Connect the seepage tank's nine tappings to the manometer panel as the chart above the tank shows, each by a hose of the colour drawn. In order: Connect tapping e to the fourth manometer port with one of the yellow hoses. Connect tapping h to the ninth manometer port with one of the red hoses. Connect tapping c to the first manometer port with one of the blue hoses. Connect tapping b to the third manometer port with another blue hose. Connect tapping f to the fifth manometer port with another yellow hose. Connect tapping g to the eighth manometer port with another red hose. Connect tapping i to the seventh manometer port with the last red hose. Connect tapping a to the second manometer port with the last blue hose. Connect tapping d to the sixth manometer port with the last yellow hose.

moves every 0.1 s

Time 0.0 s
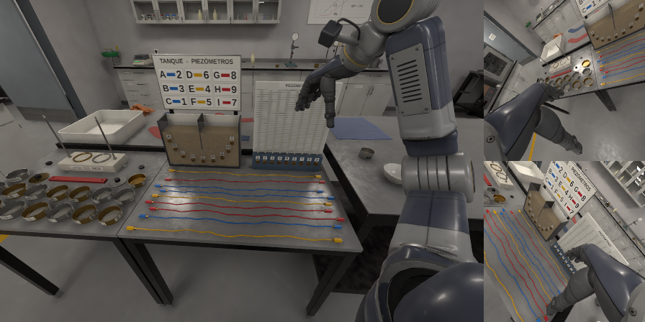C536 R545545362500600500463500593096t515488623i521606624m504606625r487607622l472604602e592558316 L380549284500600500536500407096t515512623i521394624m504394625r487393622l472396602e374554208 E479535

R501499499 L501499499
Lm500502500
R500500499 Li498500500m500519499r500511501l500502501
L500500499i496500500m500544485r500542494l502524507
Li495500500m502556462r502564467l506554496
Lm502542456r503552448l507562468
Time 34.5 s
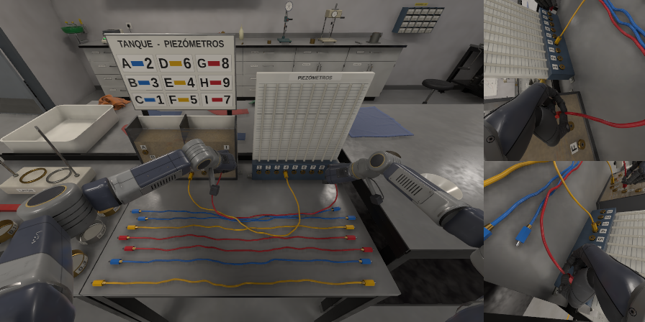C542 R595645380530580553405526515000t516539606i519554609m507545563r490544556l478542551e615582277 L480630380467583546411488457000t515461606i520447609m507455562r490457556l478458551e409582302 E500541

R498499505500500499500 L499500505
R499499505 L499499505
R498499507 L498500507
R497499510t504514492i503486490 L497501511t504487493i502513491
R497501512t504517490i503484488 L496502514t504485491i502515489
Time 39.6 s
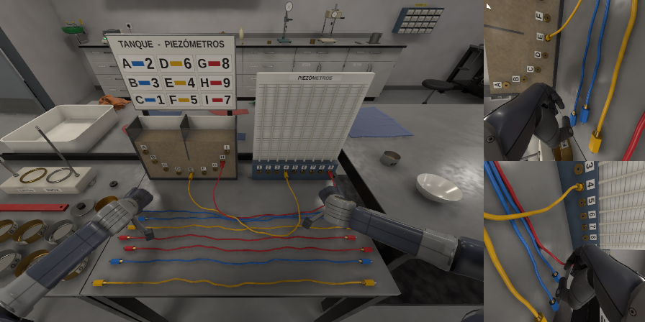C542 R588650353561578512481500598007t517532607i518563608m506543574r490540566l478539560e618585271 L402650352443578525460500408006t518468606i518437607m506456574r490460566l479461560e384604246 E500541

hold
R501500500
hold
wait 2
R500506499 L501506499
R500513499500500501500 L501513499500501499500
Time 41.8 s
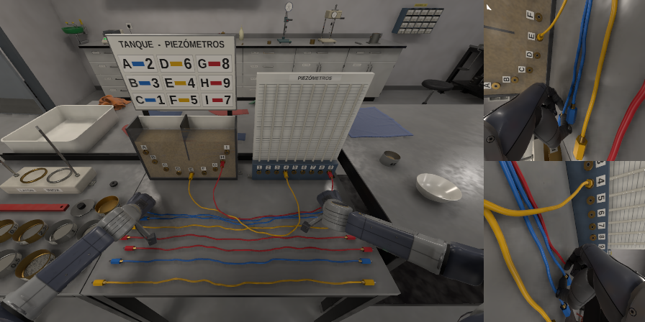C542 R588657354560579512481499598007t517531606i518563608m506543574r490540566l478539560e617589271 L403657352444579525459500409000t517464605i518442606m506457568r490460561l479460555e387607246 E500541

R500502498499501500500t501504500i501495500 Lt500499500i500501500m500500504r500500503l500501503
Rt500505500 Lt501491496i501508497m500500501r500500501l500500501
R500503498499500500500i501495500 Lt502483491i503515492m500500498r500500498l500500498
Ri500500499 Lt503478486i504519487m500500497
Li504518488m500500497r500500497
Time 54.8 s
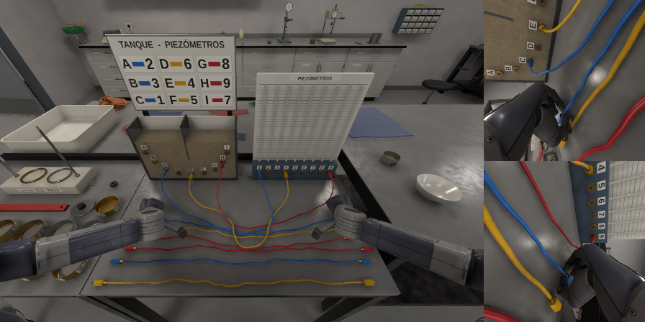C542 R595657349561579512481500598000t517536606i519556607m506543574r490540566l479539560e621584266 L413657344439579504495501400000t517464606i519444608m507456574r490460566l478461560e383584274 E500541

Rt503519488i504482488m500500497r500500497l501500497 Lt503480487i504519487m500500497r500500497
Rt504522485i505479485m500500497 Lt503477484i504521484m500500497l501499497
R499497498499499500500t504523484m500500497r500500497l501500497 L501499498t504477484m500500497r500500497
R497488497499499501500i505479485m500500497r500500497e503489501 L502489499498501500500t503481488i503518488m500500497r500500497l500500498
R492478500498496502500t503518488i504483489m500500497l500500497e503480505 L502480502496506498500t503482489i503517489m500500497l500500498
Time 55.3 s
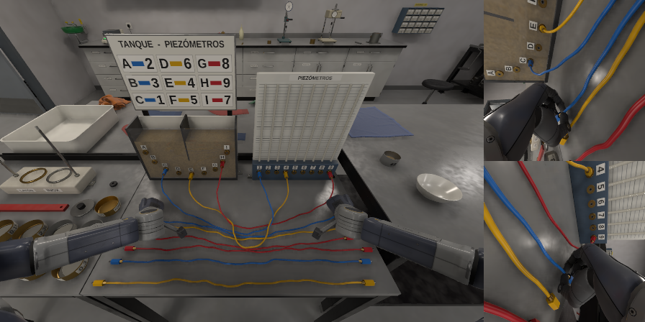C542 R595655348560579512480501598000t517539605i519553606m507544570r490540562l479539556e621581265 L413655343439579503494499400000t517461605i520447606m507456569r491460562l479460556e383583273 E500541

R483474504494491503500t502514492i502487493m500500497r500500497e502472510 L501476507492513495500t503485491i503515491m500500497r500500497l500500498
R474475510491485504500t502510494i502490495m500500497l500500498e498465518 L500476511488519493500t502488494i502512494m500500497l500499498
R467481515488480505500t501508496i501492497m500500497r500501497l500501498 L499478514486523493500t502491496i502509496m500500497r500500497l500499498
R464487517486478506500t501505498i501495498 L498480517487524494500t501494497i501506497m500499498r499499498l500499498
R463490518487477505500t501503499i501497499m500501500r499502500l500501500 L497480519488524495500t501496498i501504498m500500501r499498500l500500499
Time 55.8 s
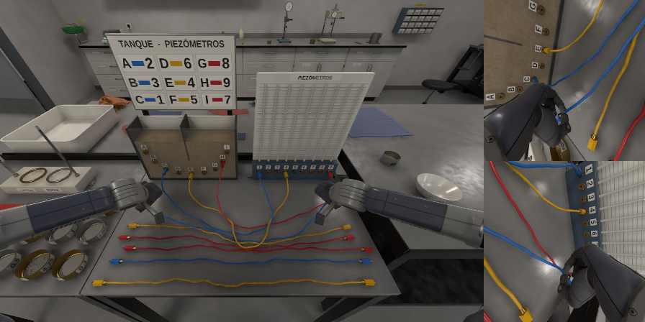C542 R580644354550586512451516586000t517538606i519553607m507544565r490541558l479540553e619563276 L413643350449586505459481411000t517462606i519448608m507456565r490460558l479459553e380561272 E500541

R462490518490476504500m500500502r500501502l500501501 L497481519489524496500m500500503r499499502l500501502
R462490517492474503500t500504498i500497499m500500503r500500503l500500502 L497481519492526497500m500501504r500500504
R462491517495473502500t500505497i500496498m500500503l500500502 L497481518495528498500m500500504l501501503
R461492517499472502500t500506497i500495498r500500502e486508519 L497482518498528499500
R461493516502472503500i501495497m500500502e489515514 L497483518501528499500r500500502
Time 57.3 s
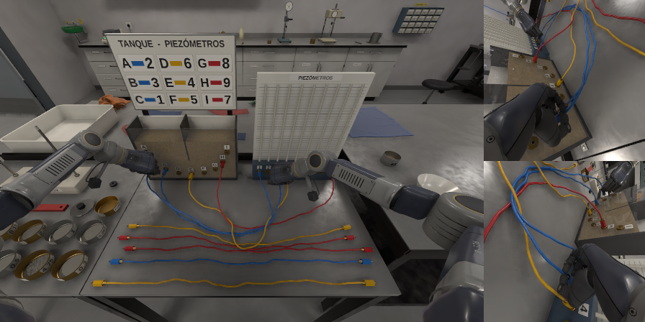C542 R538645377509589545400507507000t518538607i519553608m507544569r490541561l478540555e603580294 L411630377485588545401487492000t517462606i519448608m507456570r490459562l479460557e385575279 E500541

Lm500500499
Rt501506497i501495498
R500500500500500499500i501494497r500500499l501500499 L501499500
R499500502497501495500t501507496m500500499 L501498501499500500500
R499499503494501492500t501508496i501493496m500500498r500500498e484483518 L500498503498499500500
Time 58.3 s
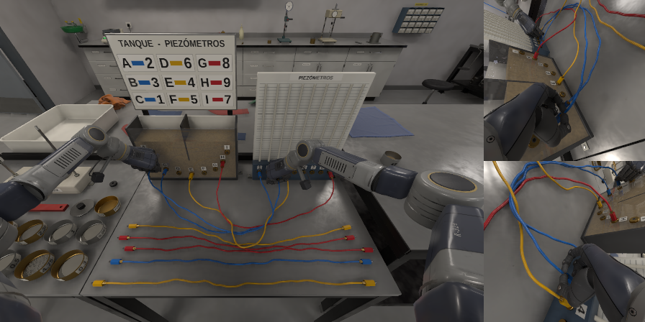C542 R538645380523591534403522507000t518538607i522553608m507544566r490542559l478541553e594573302 L411630381484589542401486492000t517462606i519447608m507456569r490459562l478460556e388574284 E500541

R501500505t500508495i498494496r500500499 L500499505e506496509
R501500508t500505497i498496498m500500501l501500500 L501500508500499500500t501495498
R502499514m500499502r500500502l501499502 L502501511t501494497i500505497r500500499
R504500518m500499503r500499503 L502501513t501493497i501506497
R505502519t499506498i501494497 L502502514
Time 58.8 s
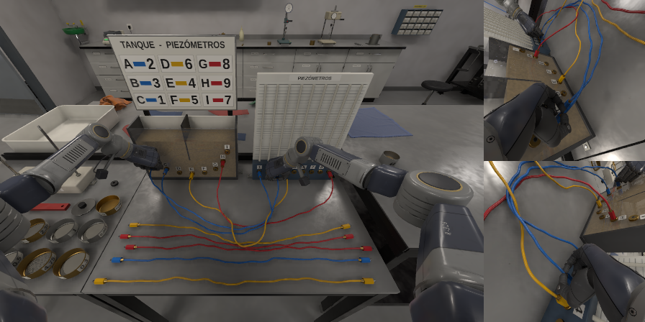C542 R537645385522592533403521506000t520538605i519554608m507544567r490542560l479540554e590575307 L411630385484590542401486492000t517463606i519448607m507456569r490459561l478460556e391573291 E500541

R506502518t498507499i501493497l500500501 L502502513t501492497i501507497
Rt498507499i501492497 Lt501491497i501507496
Ri501492497m500500501 Lt501490496i501508496
Rt499508498i502491497 Li502508495
Rt499509497i502491496 Lt501489495i501509495l500500499
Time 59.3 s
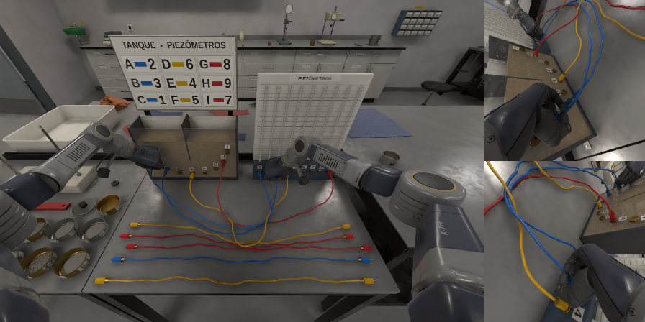C542 R537645386522592534402521505000t520538605i520554607m507544569r490541561l478540555e590576307 L411630387484589542401486491000t517462606i519448607m507456569r490459561l478460556e393573292 E500541

Ri501490496
Lt502488494i502510494m500500499
Rt498511496i500489495m500500499
Lt502487494i502511493r500499499
Ri502487494
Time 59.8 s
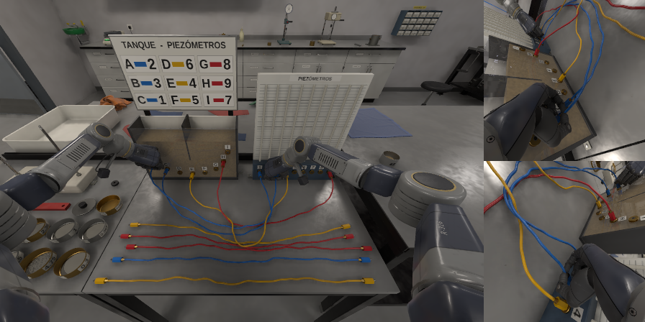C542 R537645386522592534402521505000t520539604i519555607m507544568r490541561l478540555e590576307 L411630387484589542401486491000t517462605i520448607m507456568r490459561l478460555e393573292 E500541

Rt499512495r500500499l501500499 L502500509500500501500t502486493i502512493m500500499l501499499
R508502510
R502502500t499513495i502486493m500500499e506493497 Lt502485492i502513492r500500499
R501502491
R504501485t499514493i502485491r500501499 Lt502484492i502514492m500500499
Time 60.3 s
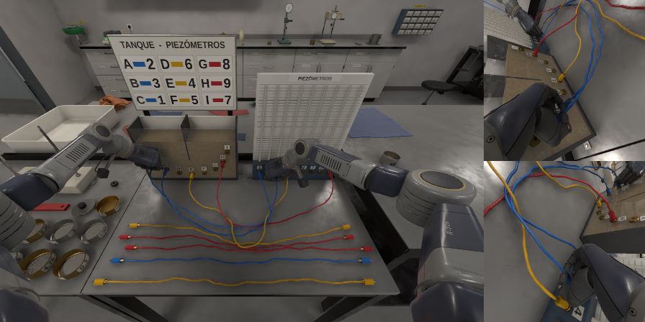C542 R537645383523591535403522507000t520539606i519555608m507544567r490541560l479540554e592574305 L411631385483590541401486492000t518462605i520449606m507456567r490458560l479459554e392573290 E500541

R504500487t500515491i503484490m500501499l500501499
Rt500514492i503485491m500501498r500501498l500501498 Lt502483491i502514491r500500499l500500499
R501501499t500511493i503487492m500500497r500501498
Rt500511494i502487492m500500497r500501498l500501498 Lt503482490i503515490m500500499
Rr500501498
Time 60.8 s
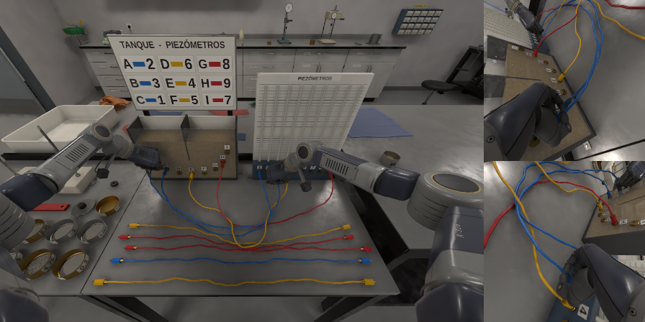C542 R538645379523591535403522507000t519539606i519555609m507544565r490542558l478541552e595573303 L411631385484589542401486492000t518462605i520449606m507456567r490458559l479459553e392573290 E500541

Lt503481489i503516489r500499499
hold
R501502502 Lt503479489i504517489m500499499l500499499
R501502503
Lt503479488i504518488r499500499
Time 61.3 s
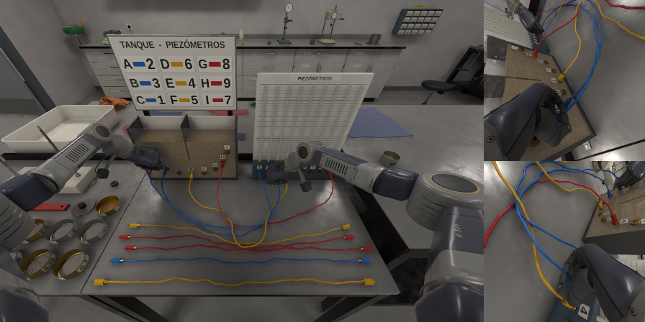C542 R538645380523591534403522507000t519539606i519555609m507544563r490543556l478542551e595573303 L411631385483589542401486492000t518462605i520449606m507455565r490458558l478459552e392573290 E500541

hold
Lt503478486i504518486m500500499
hold
L502499508t504477485i505519485r500499499l500500499
L501498503
L500497500t504476485i505520485m500500499
L500497499
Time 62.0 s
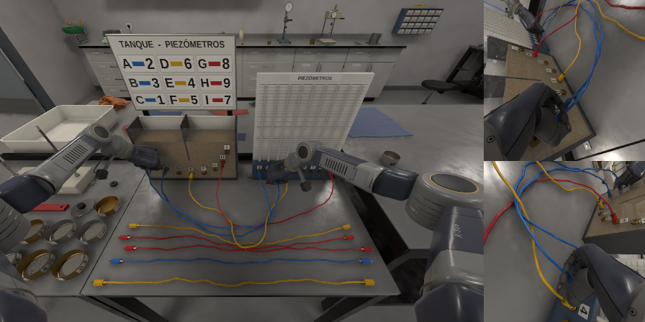C542 R538646379523591534403522507000t519539606i519555609m507544563r490543556l478542551e595573302 L411631384483589542401486492000t517462605i519449607m507455564r490457557l478459551e391573288 E500541

L500497498t503479487i504517487
Lt503482489i504515489
Lt503484491i503514491m499500501r500501501l501500501
Lt502487493i502511493m499500502
Lt502490495i502508495m500501503r500501502l501501502
R500499499502500500500 Lt501491496i501507495m500500502
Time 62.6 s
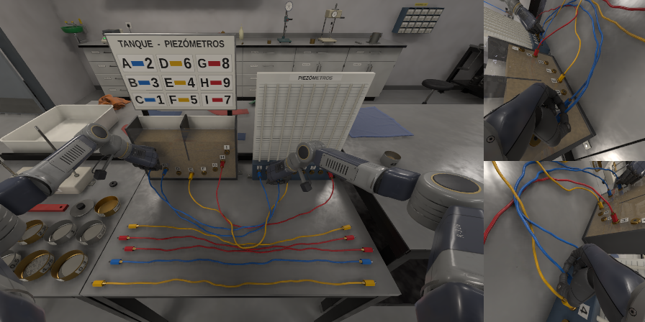C542 R538646379523591535403522507000t519539606i519555609m507544563r490543556l478542551e595573301 L410630383483589542401486492000t517462606i519448608m506456565r490458558l479459553e390573287 E500541

R500498500506498500500 Lt501496497i500502497m500500502r500502503l501501503
R501498501509496500500 Lt501503499i500494499m500500504r500503504l500501504
R502499501510495500500 Lt501507502i499490500r500501507l500501503
R501498502510496500500 Lt501508502i499490500m500500503
R501499503506498500500e501501499 Lt500506501m500500502l500500502
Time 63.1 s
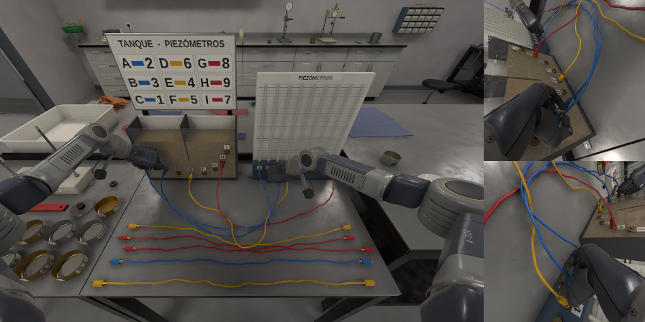C542 R538645380520585549402521504000t519539606i519555609m507544563r490543556l478542551e599574298 L410630383483589542401486491004t518467607i518439608m507456569r490460565l478461557e390573287 E500541

R500500504 Lt500502499i499498500m500501505
R500499505 Lt500500499
R500499505 Lm500500502l501500501
R501499507t500512493m500501499 Li500501500m500500501l501500501
R503499510t500514492i503484490
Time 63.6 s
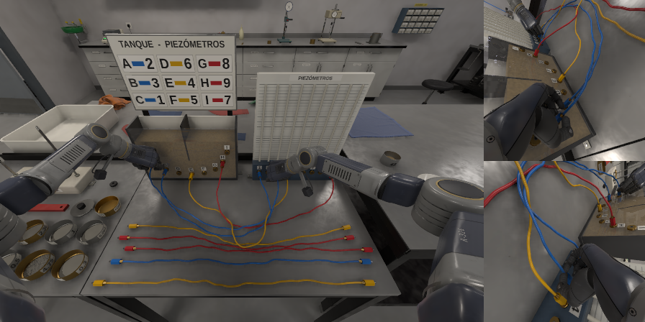C542 R538645384520584550402521504000t520539606i519555609m507545563r490543556l478542551e598575300 L410630383483589542401486491007t518469606i518437608m507457574r490460566l479461559e390573287 E500541

R504499512t500517490i503482488
R504499513t501519488i504480486
R505498513t502521486i505478484
R504498509t502523484i505477482
hold
hold
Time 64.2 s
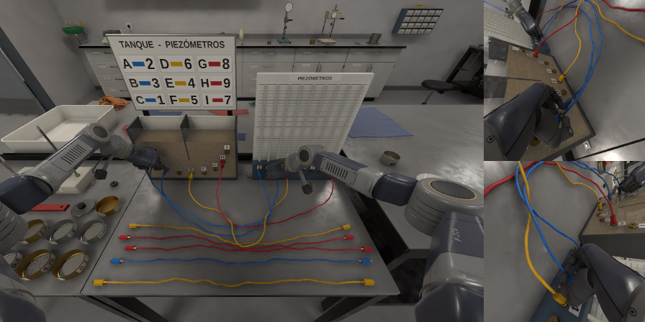C542 R538646386519584550402521503000t520539605i519554608m507545563r490543556l478542551e596577301 L410630384483589542401486491006t518469606i518437608m507457574r490460566l479460559e390573288 E500541

hold
hold
L501501501
hold
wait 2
R502497504
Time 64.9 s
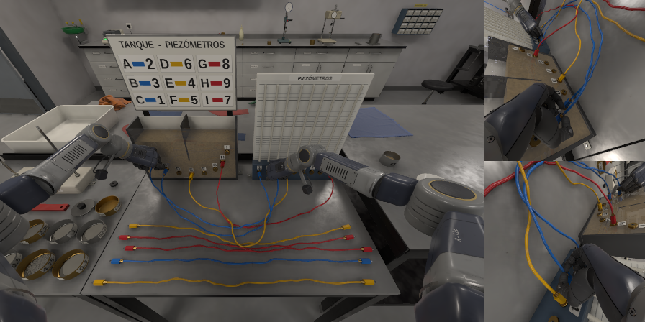C542 R538646386520584550402521503000t520540605i519554608m507545563r490543556l478542551e596577301 L411630384483589542401486491006t518469606i518437608m507457574r490460566l479460559e391573288 E500541

R502497499
R501498498
R500498498
hold
R500498499
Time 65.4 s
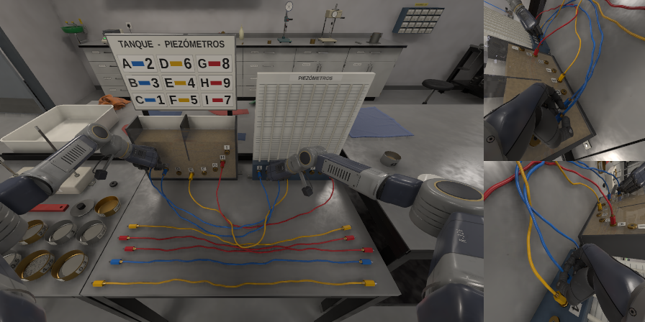C542 R538645384520584551402521504000t522542604i519553608m507545563r490543556l478542551e597576300 L410630384483589542401486491006t518469606i518437608m507457574r490460566l479460559e390573287 E500541

Rt500520486
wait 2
Rt499514491i504485488m500499503r500499501l501499501
Rt497501498i501497496m500498507r500498504l501498505
Rt496492502i499507500r500499506l501498507
Rt495490502i499508500r500499505l500499504
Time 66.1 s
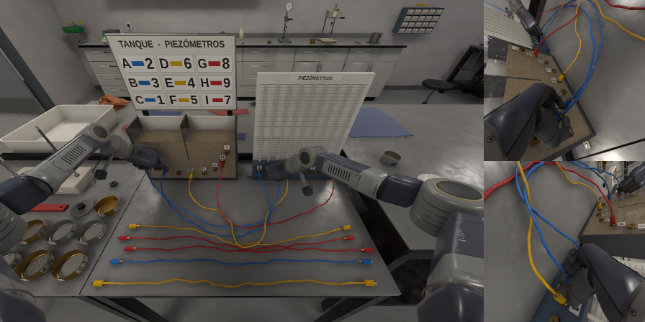C542 R538645384520584551402521504000t521540604i519556608m507543568r490541560l479540556e597576299 L410630384483589542401486491006t518469606i518437608m507457574r490460566l479460559e390573287 E500541

Rt495491503i499507500m499500506
Rt498495501m499500502r500500502l500500502
Rt500499500i500501500m500500502r500500502
R500497497t501501500i500499500m500500502 L501497497
R499489492r500500502e503489500 L502490493
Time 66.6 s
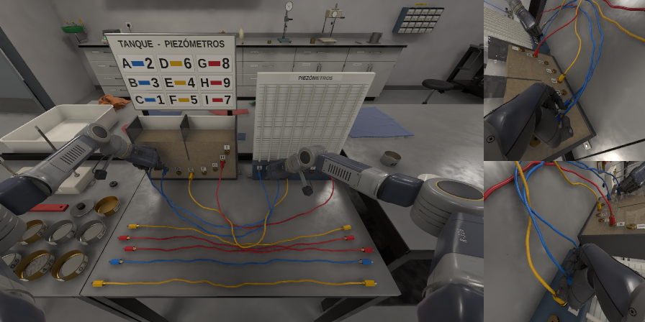C542 R538644384520584551402521504005t517532607i518562608m506543573r490541564l479540559e597576299 L411630383483589542401486491006t518469606i518437608m507457574r490460566l479460559e390573286 E500541

R500481487500501500500 L502482488500498500500
R508482480498508498500r500499501 L502481481499494502500
R517487475495517497500 L501485477497488505500e487480484
R524494474494523497500 L500494474495482506500
R527501475494526497500 L499502472494477506500e492473487
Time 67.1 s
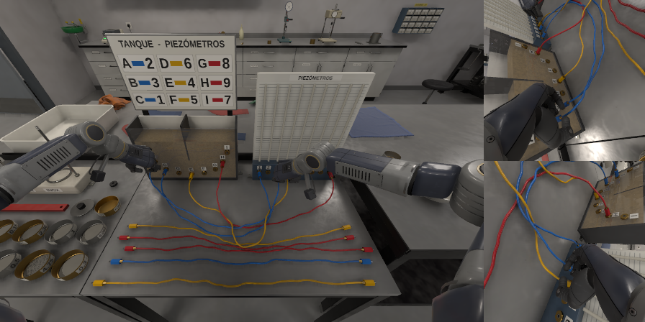C542 R546638372536585537408526529004t518533607i518561608m506543574r490540566l479540559e603561296 L410623371468590531407477471006t518469606i518437608m507457574r490460566l479460559e383564278 E500541

R528504476494528498500 L499507473494475505500e495471488
R529505476495528499500 L499509474495474503500e498474491
R529506475498528500500 L499510474498474501500e499478492
R529506474500529501500 L498512474500473501500e499480491
R528506475502529501500 L498514474503473501500e498491492
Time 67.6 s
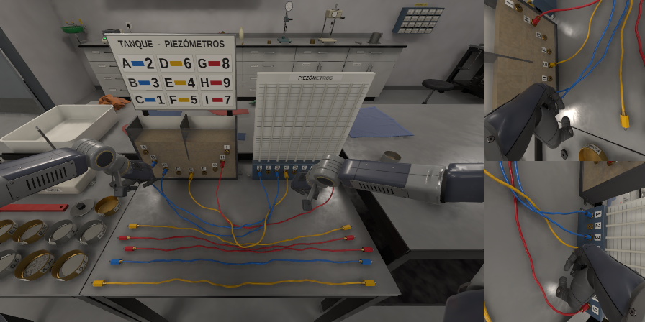C542 R563641357549587510436529571004t518533607i518561608m506543574r490540566l479540559e607552291 L408630356454589507434471431006t518469606i518437608m507457574r490460566l479460559e381550271 E500541

R528507475504528500500 L498516475506474501500e496500491
R528507474506528498500 L498517477508475502500
R529506474508527497500 L499518478510475504500
R529506475509526496500 L499519479512476505500
R528507475510526495500 L499519480513477506500
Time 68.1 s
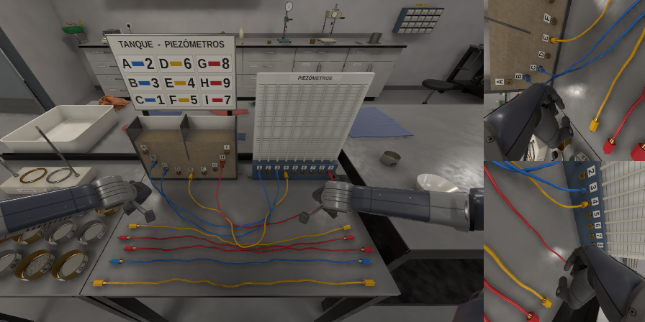C542 R578644345553585496476519595004t518533607i518561608m506543574r490540566l479540559e614556283 L407639345448586500470482406006t518469606i518438608m507457574r490460566l479460559e378555268 E500541

R526508475511526493500e503518498 L498520480513478508500
R524509477511525492500e499517504 L499520482512480508500
R519510483509522492500 L500518487509485507500
R512511488507517493500 L500516491505491505500
R505508493503510496500 L500511495502496502500
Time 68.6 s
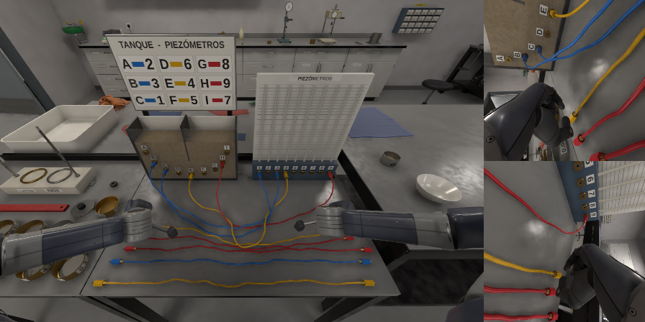C542 R590650333560579487522500598004t518533607i518561608m506543574r490540566l479540559e614567284 L407650336439579498502499400006t518469606i518438608m507457574r490460566l479460559e380573271 E500541

hold
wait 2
L500499499
hold
hold
R500499498 L499499498
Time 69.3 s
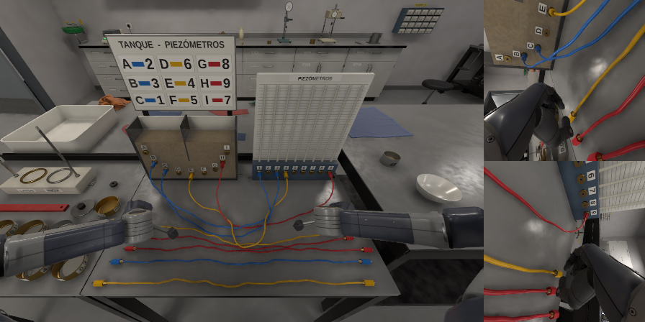C542 R590650333561578485523500597004t518533607i518561608m506543574r490540566l479540559e613568285 L406651336439579498503499400006t518469606i518438608m507457574r490460566l479460559e380574271 E500541

hold
R500499499
hold
hold
R501502500499495500500t500499500i500501500 L500502500
R501504501497489500500 L500504499
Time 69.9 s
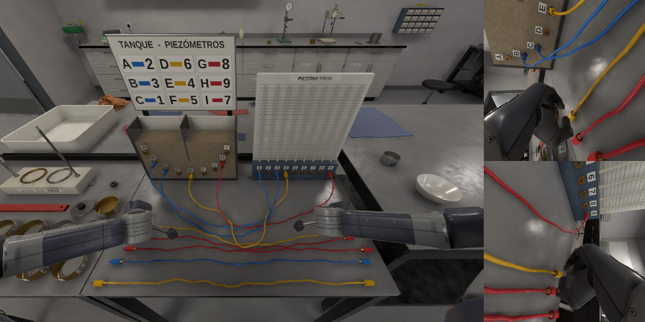C542 R590651333561578487520501598005t518533607i518561608m506543574r490540566l479540559e614568284 L406651336439579498503499400006t518469606i518438608m507457574r490460566l479460559e380574271 E500541

R501505500495485501500 L501505499
R501505500494483501500e505486493 L500506499501500501500
R501505500494482501500e505490491 L500506499
R500505500494483501500e510500485 L500505499
R500505499495486500500e508502487 L500505499
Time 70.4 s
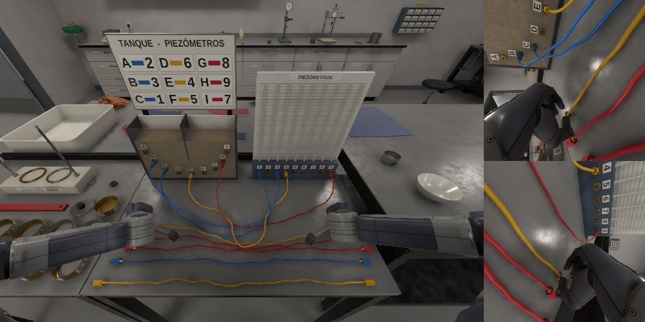C542 R590653335563578498488512599006t518532607i518562608m506543574r490540566l479540559e618563279 L406654336438578498503500400006t518469606i518438608m507457574r490460566l479460559e381576271 E500541

R501506499497490500500e504498494 L500505499
R501506500499495501500 L500506500
R500505500500500501500 L500505500
R499503500501506500500 L500504499
R499501501503511500500 L500503499
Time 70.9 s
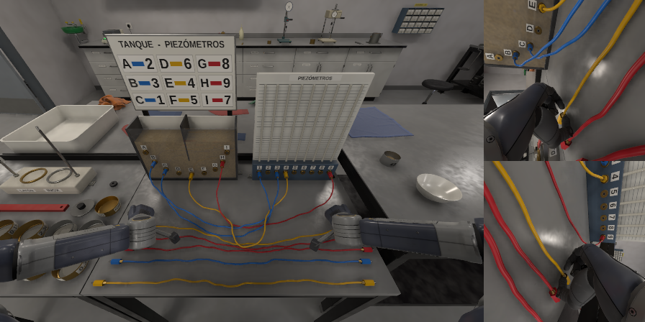C542 R590656335563578499483515597006t517532607i518562608m506543574r490540566l479540559e618565278 L406657336438578498503500400006t517469606i518438608m507457574r490460566l479460559e381578271 E500541

R499501502504513501500
R499502502504513500500
R499502502505513500500t501500499
R499502501506512500500
R498502501507508499500e495511506 Li500500501
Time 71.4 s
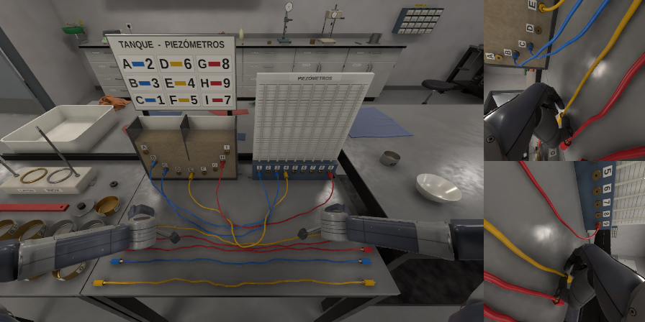C542 R590657336561579492507506600005t518532606i518561607m506543574r490540566l479540559e616573281 L406657336438578499503500400006t517469606i518438607m507457574r490460566l479460559e381579272 E500541

R498502500506504499500i499502501
Rt500500501 Lt501499501
R499501499501500500500i499502502
Rt500499501i499502502
hold
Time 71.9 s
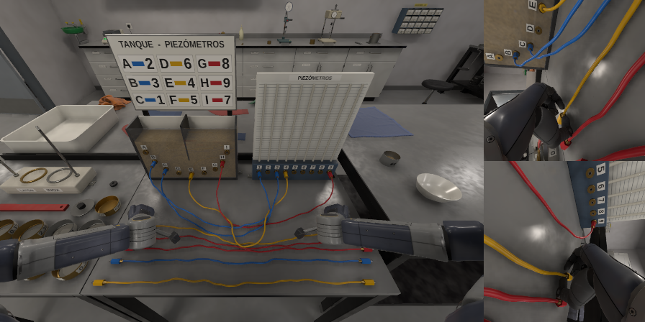C542 R589657337561579494510499599005t517532606i518562607m506543574r490540566l479540559e615574282 L406657337438578499503501400006t517468606i518438608m507457574r490460566l479460559e381578272 E500541

Rt501504500i500497501 Lt500496500i500504500
Ri500496500 Li500505500
R500502499i501495500 Lt500496500
Rt500503500i501495500 Li501505500
Ri501495500
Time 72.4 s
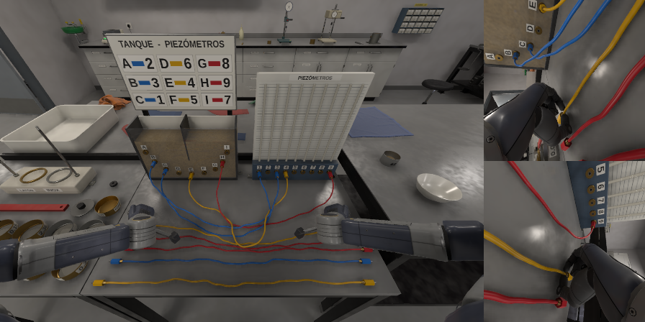C542 R589657337561579494510499599000t518536606i519558607m506543574r490540566l479540559e615574282 L406657337438578499503501400000t517464606i518442607m507457574r490460566l479460559e381578272 E500541

Ri500495500 Lt501499500i501504501
Rt500501498i500496498 Lt500498500i500504501
Rt502512493i503488493m500500497r500501498l500500498 Lt501494496i501507496m500499499r500500499
Rt503520486i504481486r500500497 Lt502484489i503516489m500500497r500500497l500500498
Rt504523485i505479485m500500497l501500497 Lt504476483i505522483
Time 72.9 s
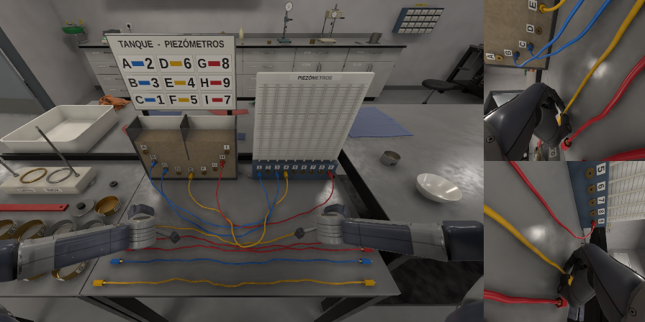C542 R589657337561579494510499599000t518539605i519554606m506543572r490541564l479540558e615574282 L406657337438578499503501400000t517464606i519445607m507456573r490460565l479460559e381578272 E500541

R499500498m500500497r500500497 L501501498m500500497r500500497l501500497
R497492499500499501500t502519488i504482489m500500497r500500497l501501498 L503493498499501499500m500500497r500500497
R495483501499497502500t502519487i504482488m500500497l500500498 L506483499498503499500t504476483i505523483m500500497l501499498e498485502
R491479506497490505500t502517489i503484490m500500497r500500497l500500498 L510473504496507497500t504477484i505522484m500500497r500500497l500500498e497475502
R487481511494483509500t502514492i503487493m500500497l500500498 L516469508493512495500t504480487i504519487m500500497l500500498e497467502
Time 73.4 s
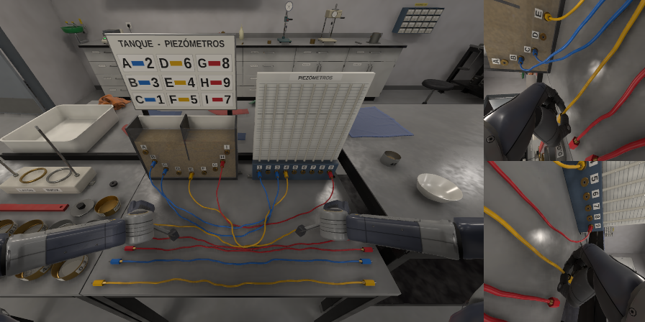C542 R586651338558581497503502600000t518540605i519552606m506543568r490540560l479540554e617569280 L409650337440580499497497400000t516463607i519445609m507457568r490460561l479460555e380572271 E500541

R486484516492479511500t501511494i502490495m500500497r500501497l500501498 L521471513490518494500t504484490i503515490m500500497r500499497l500500498
R485487519491476511500t501514492i502487493m500500497r500501497l500501498 L525475518488522493500t504487493i503513492m500500497r500499497l500499498
R484490521492475509500t502517489i504485490m500501498l500501498e498470500 L527477521488524493500t504485492i503514491m500500497l500499498
R483491521493474508500t502519487i504483488m500501498r499501499 L528479521488524494500t504483490i504516489r500499498l500499498
R484492520494474506500t503522484i505481485m500501499l500501499 L529483521490524495500t504482489i504517488m500499498
